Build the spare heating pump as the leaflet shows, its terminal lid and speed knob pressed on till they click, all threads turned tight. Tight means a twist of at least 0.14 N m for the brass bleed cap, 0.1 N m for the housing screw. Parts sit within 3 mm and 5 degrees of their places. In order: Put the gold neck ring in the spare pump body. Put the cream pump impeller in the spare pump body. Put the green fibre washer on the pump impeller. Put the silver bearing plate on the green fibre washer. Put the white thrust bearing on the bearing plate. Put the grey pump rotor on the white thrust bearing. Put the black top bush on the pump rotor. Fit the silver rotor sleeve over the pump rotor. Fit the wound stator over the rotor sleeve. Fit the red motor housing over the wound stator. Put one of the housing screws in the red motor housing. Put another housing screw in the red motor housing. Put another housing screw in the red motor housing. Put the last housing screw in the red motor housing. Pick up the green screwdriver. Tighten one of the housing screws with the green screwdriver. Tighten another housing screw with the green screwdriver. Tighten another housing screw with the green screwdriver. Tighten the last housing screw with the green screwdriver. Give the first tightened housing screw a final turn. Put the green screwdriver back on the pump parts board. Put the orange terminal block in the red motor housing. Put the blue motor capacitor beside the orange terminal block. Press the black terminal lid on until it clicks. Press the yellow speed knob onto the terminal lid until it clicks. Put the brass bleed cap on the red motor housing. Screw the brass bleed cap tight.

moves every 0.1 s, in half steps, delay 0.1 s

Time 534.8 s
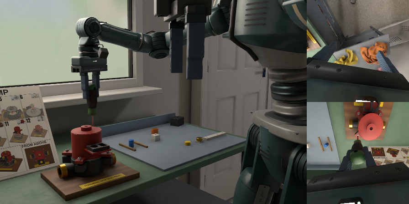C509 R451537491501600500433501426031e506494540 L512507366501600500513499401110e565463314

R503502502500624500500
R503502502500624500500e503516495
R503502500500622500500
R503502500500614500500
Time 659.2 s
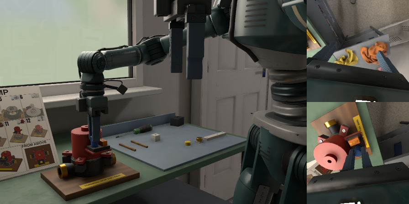C509 R459562459500600501550501413019e500499521 L512507366501600500513499401110e565463314

R502512501
R500512500
R500508500
R500504500
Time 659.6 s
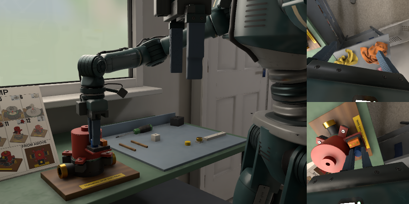C509 R459565459500600501550501413019e501500520 L512507366500600500513499401110e565463314

hold
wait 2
Re506516495
Re513530492
Re514534490
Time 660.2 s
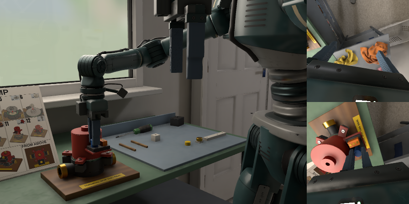C509 R459565459500600501550501413019e501502520 L512507366500600500513499401110e565463314

hold
hold
hold
R500504500501500498510
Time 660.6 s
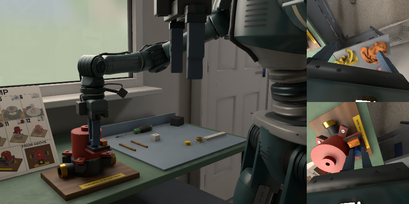C509 R459565459500600501550501413019e503506519 L512507366500600500513499401110e565463314

R500504500501500498506
hold
hold
R500488500
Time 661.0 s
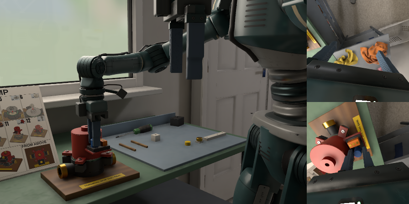C509 R459565459501600501550501413025e503506519 L512507366501600500513499401110e565463314

R500472500
R499458502497502500500
R498450503496506499500
R495452524492510497500
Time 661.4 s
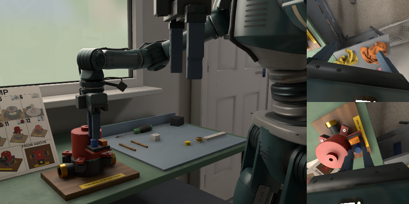C509 R459559459501600500549500413025e502504520 L512507366500600500513499401110e565463314

R496464558489514495500
R505480587485516494500
R515492599481516496500
R523500602480516498500
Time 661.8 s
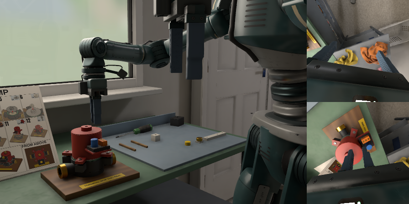C509 R459552472503599491539490409025e505502531 L512507366501600500513500401110e565463314

R529504601480518498500
R533506599480518498500
R534508600480518498500
R533508599482518502500
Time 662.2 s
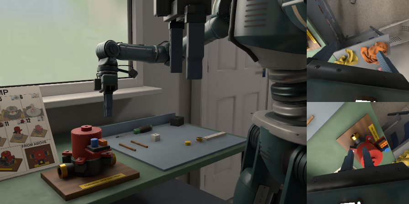C509 R465553493502597475527475407025e520502553 L512507366501600500513500401110e565463314

R534510600482518504500
R535510599484516506500
R537510600487518505500
R535512599490518507500
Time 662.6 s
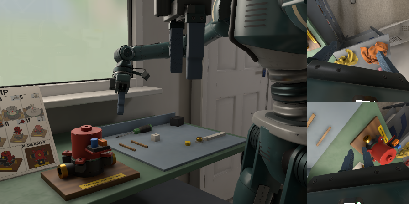C509 R473555515495593463516464408025e539495569 L512507366501600500513500401110e565463314

R537514600493518507500
R537514600494518508500
R537514600499520509500
R539516604503520507500
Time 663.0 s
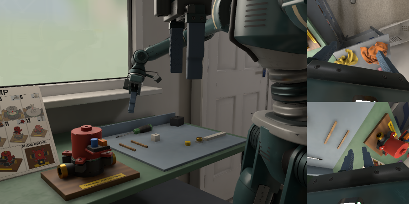C509 R481558536484590460505460408025e553478578 L512507366501600500513500401110e565463314

R540516602504518505500
R542516603505518503500
R542516603507520500500
R544518604511520498500
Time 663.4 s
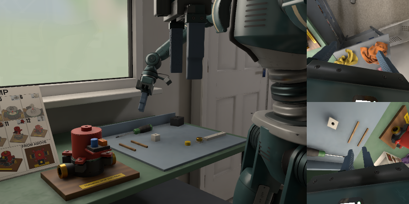C509 R489561558476591466494463407025e559462579 L512507366501600500513499401110e565463314

R546520601512518496500
R548520602512518494500
R548520602511518491500
R549520601514518488500
